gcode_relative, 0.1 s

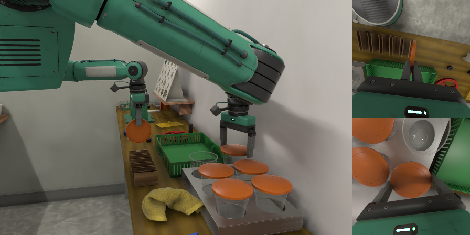R 668 -9 127, 1 1 -100, -15 99 0, 102. L 464 344 166, 1 0 -100, 29 96 0, 6. Base. Camera 45 -685 452, 49 84 -23, 87 -50 0

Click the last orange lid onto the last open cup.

T1 G91 G1 X0.3 Y0.1 Z-2.5 A0.0 B0.0 C0.0 S91.9
T2 G91 G1 X0.4 Y-1.4 Z0.5 A0.1 B-0.6 C-0.5 S6.4
